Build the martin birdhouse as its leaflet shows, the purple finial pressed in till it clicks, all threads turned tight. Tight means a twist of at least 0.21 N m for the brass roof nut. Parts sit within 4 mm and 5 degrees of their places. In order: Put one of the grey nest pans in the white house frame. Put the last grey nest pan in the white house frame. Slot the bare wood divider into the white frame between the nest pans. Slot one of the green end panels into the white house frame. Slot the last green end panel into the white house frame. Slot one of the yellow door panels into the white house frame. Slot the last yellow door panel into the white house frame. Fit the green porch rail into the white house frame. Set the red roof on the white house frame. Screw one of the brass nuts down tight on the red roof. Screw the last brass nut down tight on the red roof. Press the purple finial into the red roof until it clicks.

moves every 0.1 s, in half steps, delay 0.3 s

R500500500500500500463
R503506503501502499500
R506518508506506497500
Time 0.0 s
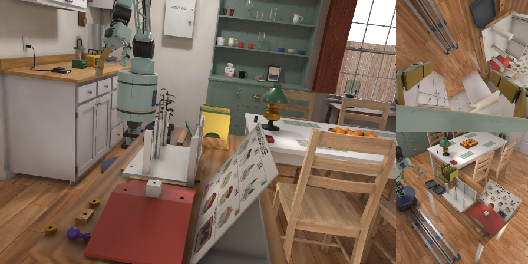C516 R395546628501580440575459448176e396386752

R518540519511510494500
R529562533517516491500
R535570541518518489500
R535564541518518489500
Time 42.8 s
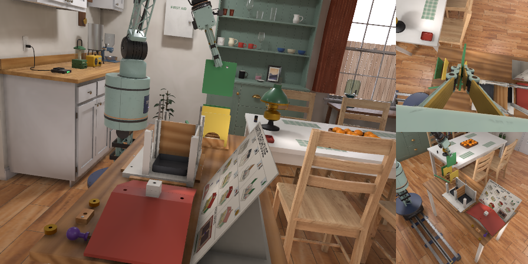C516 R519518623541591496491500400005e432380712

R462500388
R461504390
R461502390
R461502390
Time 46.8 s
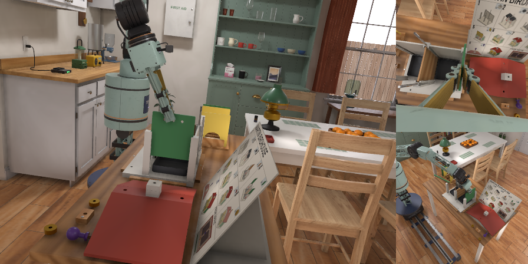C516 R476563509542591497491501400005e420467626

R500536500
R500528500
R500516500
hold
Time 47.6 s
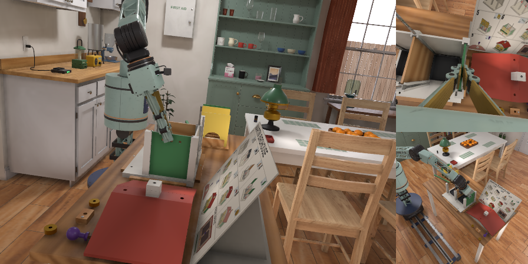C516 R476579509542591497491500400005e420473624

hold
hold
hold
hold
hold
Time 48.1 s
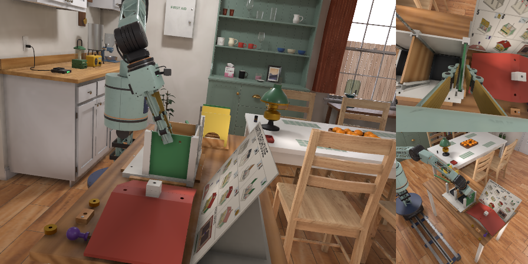C516 R476580509542591497491500400020e420473624

R499480499
R497458500
R496424502
R496410507
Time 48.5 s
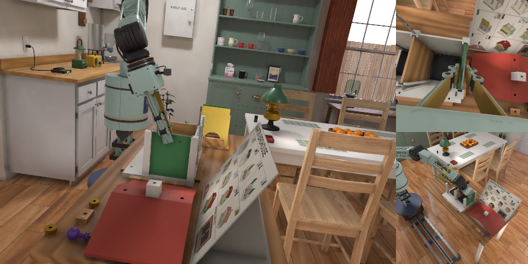C516 R476579509542591497491500400020e420473624

R504422534
R513452565
R523480590
R525492602
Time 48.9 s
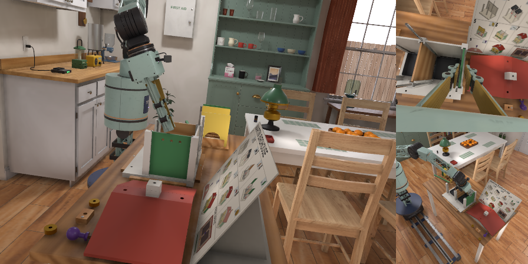C516 R476566509542591496491500400020e420466626

R526498609
R529500612
R528500614
R526500612
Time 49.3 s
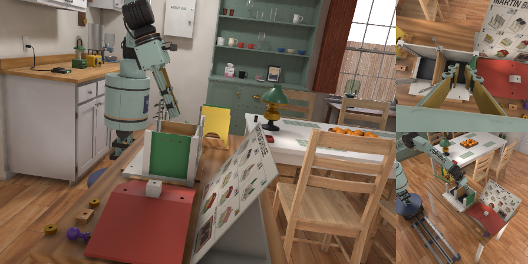C516 R480560525543590495490499400020e421443638

R529500612
R529500612
R529500612
R529500612
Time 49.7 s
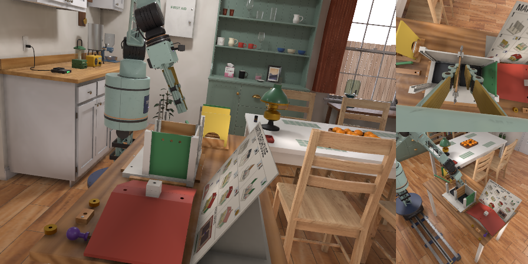C516 R485560549543590494490498401020e424424652

R529502612
R531502611
R531500611
R531500611
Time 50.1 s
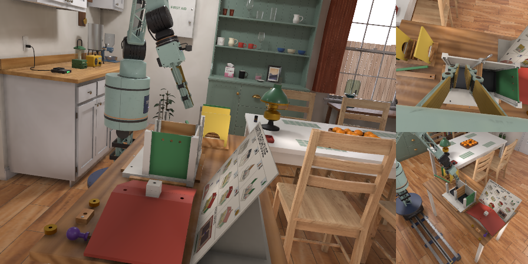C516 R491561572543590494490498401020e428411665

R529500612
R529500612
R531502611
R531502611
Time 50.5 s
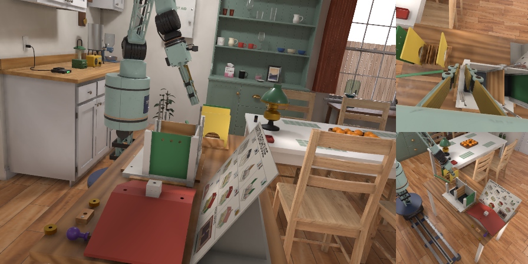C516 R497561595542590494490498400020e431401677

R531502611
R531500614
R529502612
R529502612
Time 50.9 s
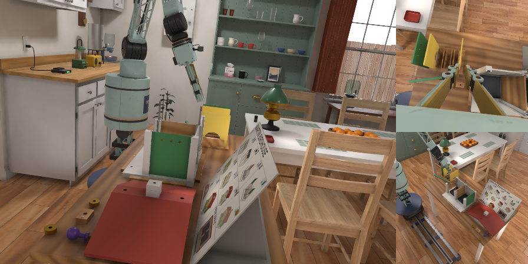C516 R503561618542591495490499400020e435393690

R529502612
R529502609
R529508595
R529516577
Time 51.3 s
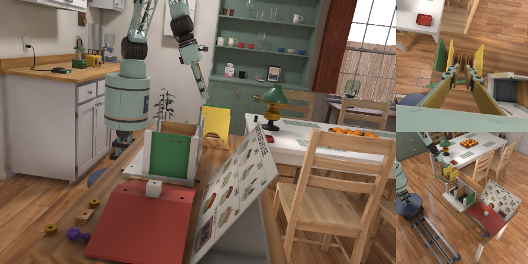C516 R509562642542591495490499400020e439387702

R524526547
R521532522
R511524505
R506510500
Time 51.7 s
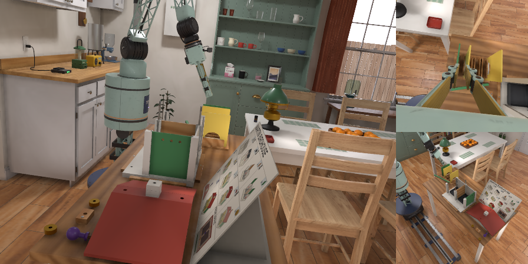C516 R515563662542591495490499400020e444384712

hold
hold
hold
hold
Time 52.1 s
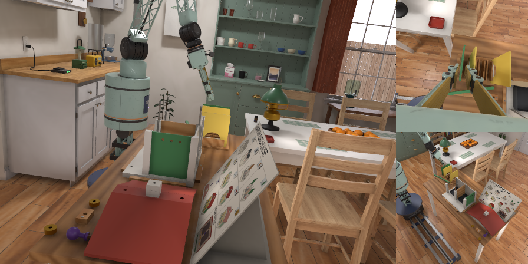C516 R518567665542591496491500400020e448386710

R507516498
R516534498
R524552498
R524554498
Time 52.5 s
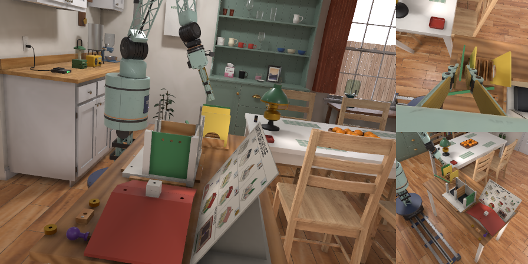C516 R518568664542591496491500400020e448386710

R521546498
R517534499
R508514500
hold
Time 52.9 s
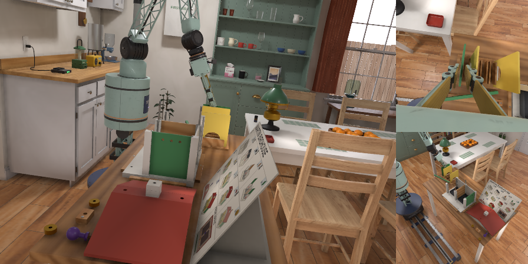C516 R523578664542591497491501400020e455392704

hold
R499500499499500499480
hold
R500500500
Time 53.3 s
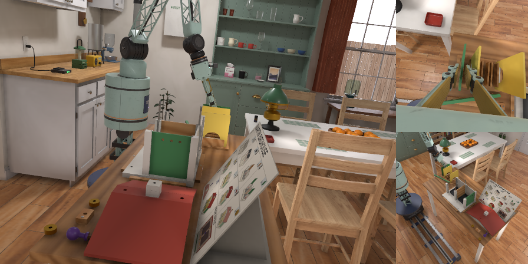C516 R524581664542591497491500400020e458396701

hold
hold
hold
hold
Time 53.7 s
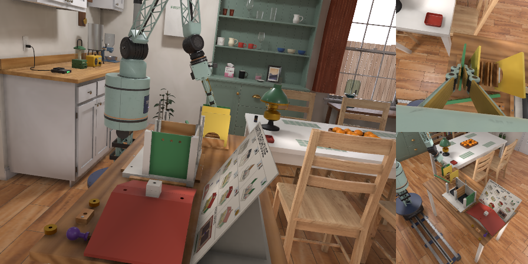C516 R524581664542590496491500400005e458396701

hold
R500482500
R500460500
R499430501
R500412500
R499398501
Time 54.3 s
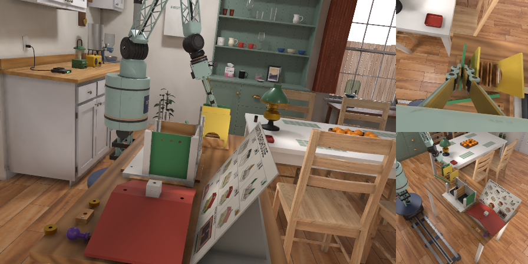C516 R524579664543590496491500400005e458395702

R500396500
R498394496
R495396487
R482408467
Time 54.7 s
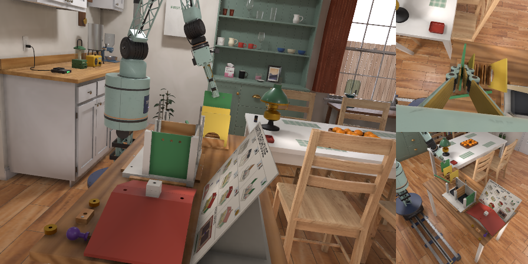C516 R524560664542590496491499400005e448385713

R470428442
R459454418
R452476405
R450490401
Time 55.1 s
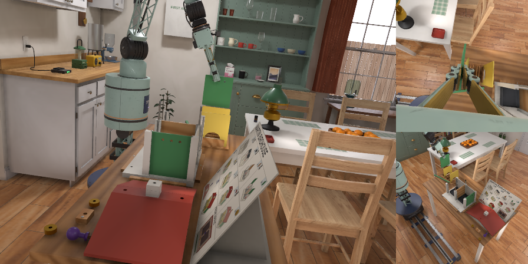C516 R522540659542591496491499400005e437377724

R449492403
R450490404
R450490404
R449492403
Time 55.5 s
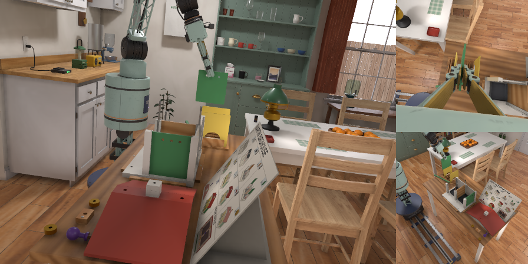C516 R511535640543590498492501400005e430377717

R450490401
R450490401
R449490403
R450490404
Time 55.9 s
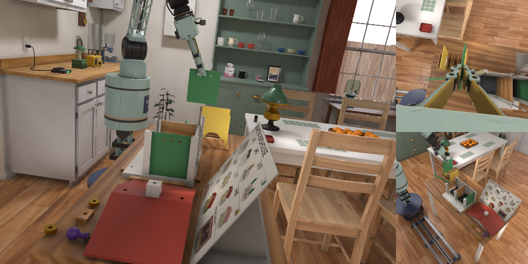C516 R501532621543590498492501400005e426381707

R453492407
R459498418
R465508435
R479520461
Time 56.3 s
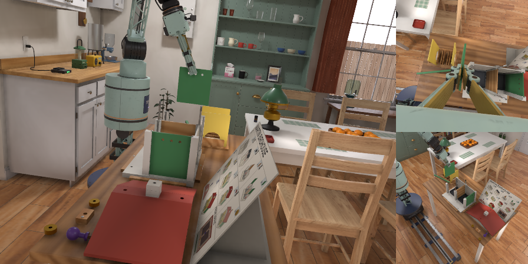C516 R490530600543590497492501400005e422386696

R492528482
R498522496
hold
hold
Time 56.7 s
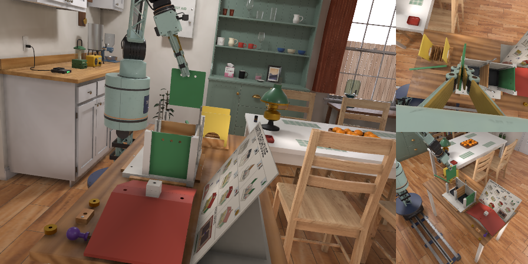C516 R484532589543590497492501400005e419391686

hold
hold
hold
R501512499
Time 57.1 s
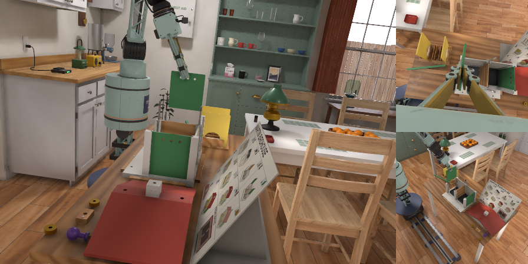C516 R483534589542590496491500400005e420392686

R501524499
R501532499
R500530500
R500532500
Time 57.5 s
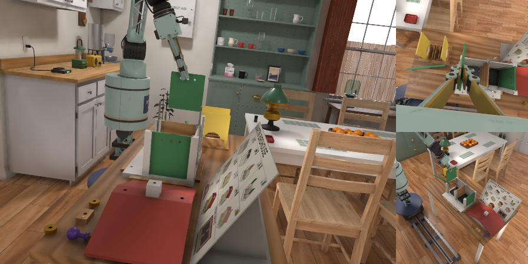C516 R483536588542591496491500400005e420392685

R500540500
R500558500
R500574500
R500584500
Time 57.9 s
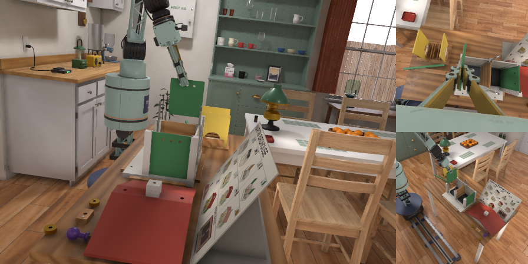C516 R484543588543590496491500400005e421395682

R499586501
R499588501
R500584500
R500570500
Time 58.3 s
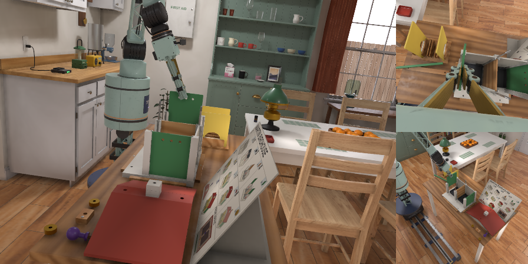C516 R484558588543590497492500400005e423400675

R500554500
R499538501
R500528500
R499514501
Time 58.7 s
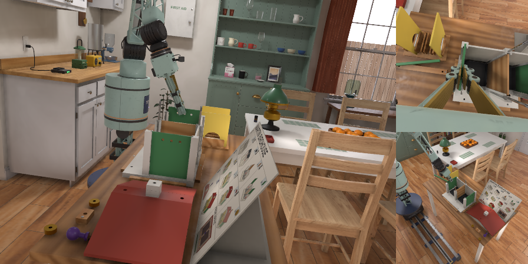C516 R484574588543590497491500400005e425409667

hold
hold
R501502499500502500514
hold
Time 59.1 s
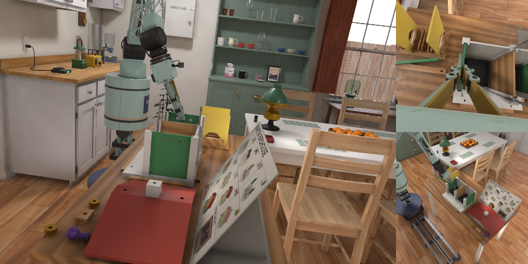C516 R483579588543590496491500400005e426412664

hold
hold
hold
hold
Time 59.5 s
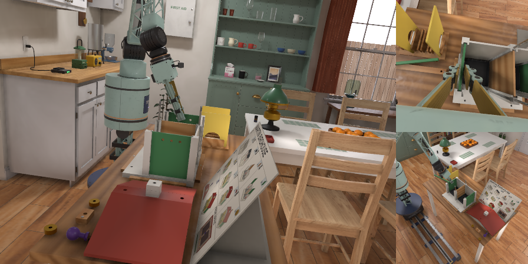C516 R484580588543590496490500400020e426412663

hold
hold
hold
R499480501
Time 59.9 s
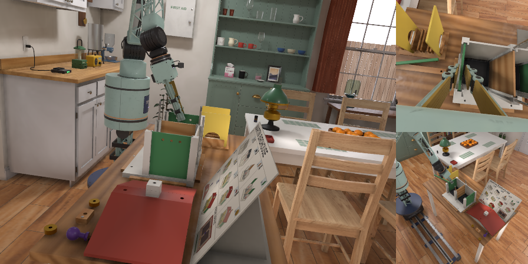C516 R484580588543590496490500400020e426412663

R497456500
R494424500
R499410504
R521426528
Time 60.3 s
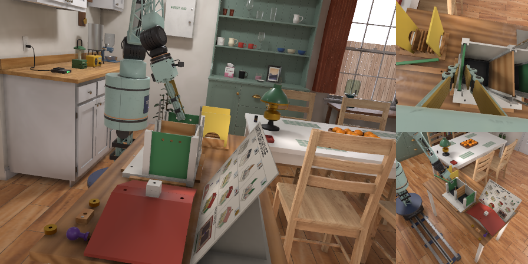C516 R483577588543590496490500400020e426411664

R548454551
R572486570501498501500
R578500578
R581506581
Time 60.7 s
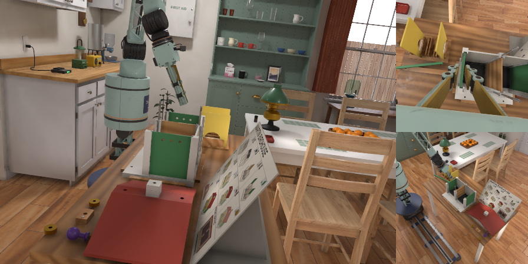C516 R485561592543590495490499400020e424402673

R581508581
R570514568
R560522550
R542530528
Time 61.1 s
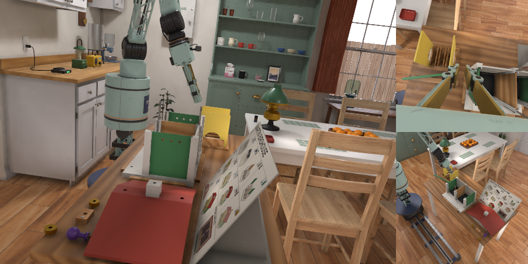C516 R502561608542591495491499400020e433397683

R526528510
R510518501
hold
hold
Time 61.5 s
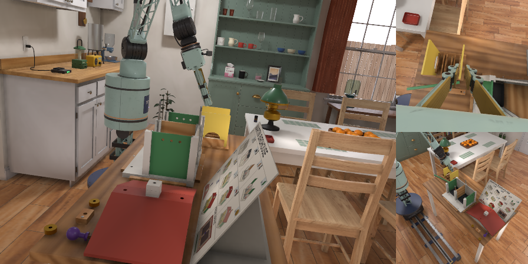C516 R513566617541591495491499400020e441397687

R499500499
hold
hold
R507516498
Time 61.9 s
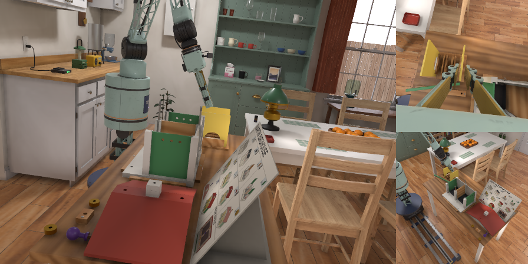C516 R514567617542591496491500400020e443399685

R516534498
R524550498
R525552499
R521546498
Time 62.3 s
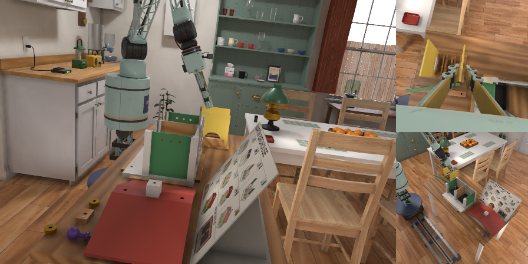C516 R515570617542591496491500400020e443400684

R516536498
R507518501
hold
hold
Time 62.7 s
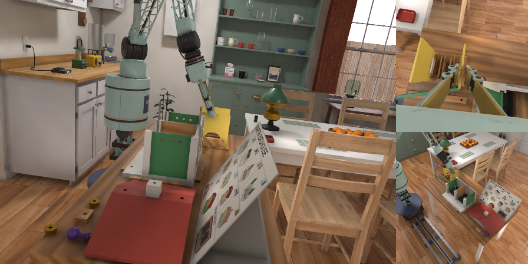C516 R519580616542591497491500400020e449407679

R499498499500500500480
hold
R500500500
hold
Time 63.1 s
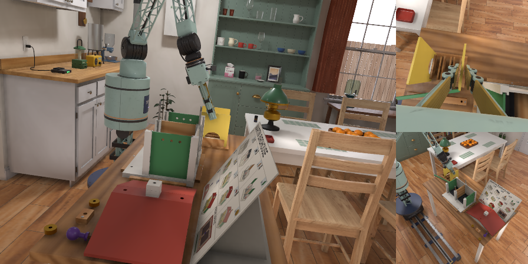C516 R520581616542591496491500400020e450408678

hold
hold
R500480500
R500456500
R497424497500502500500
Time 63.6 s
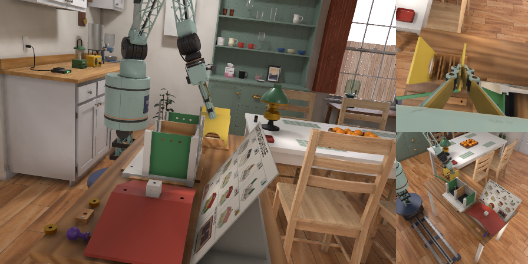C516 R520581616542591496491500400005e450408678

R497402492500504500500
R488392481501510501500
R478390468501516501500
R473396458500522500500
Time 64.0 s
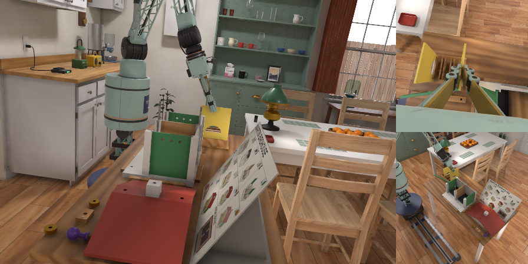C516 R520570616542590496490500401005e447403682

R470396453500524500500
R471396451500524500500
R470398450500524500500
R469398452500526500500
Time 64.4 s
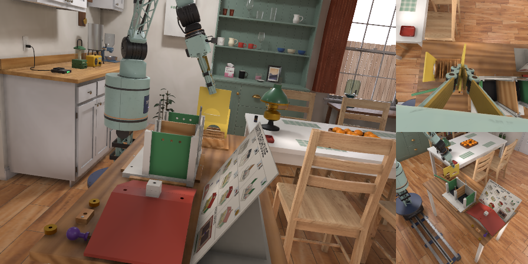C516 R515548609541591491478500403005e439393692

R469400449497528500500
R463406440497532500500
R457416432497536500500
R451434421499540501500
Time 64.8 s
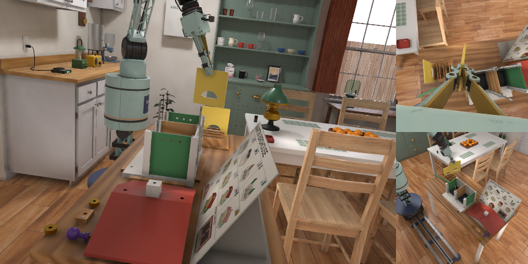C516 R509527599539591484460501408005e432386700

R445452416499544501500
R442472407497548500500
R439486407497548500500
R442496407496548502500
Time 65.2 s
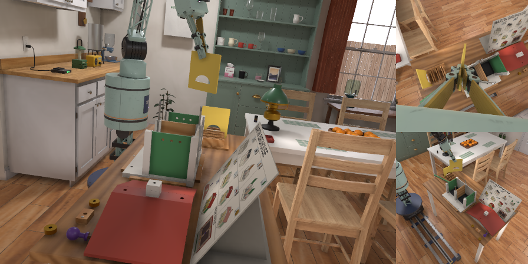C516 R499510585533591475438501422005e427383703

R439502407496550502500
R439502407496550502500
R440504409496550502500
R440502409497550503500
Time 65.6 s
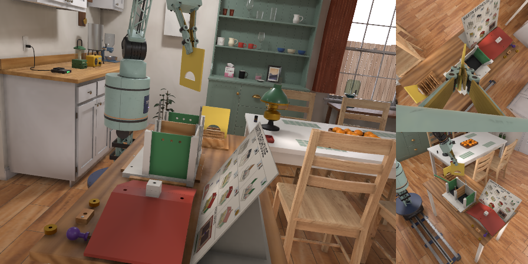C516 R486507566523591466415501447005e425386697

R440504409496550504500
R440512409496548502500
R445526413496546502500
R458558436496534502500
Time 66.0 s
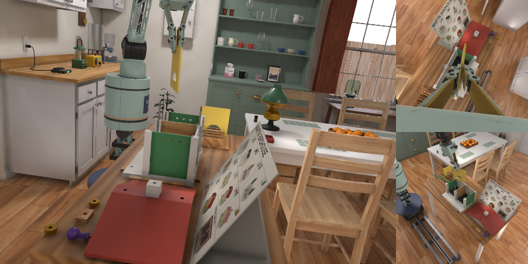C516 R473507547509591460402501480005e426392687

R478592463494520503500
R493602490
R500590508
R502568516
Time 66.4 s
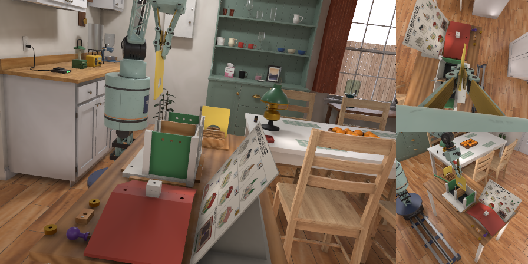C516 R463514532498592460400501507005e428402674

R503548514
R502524510503500500500
hold
hold
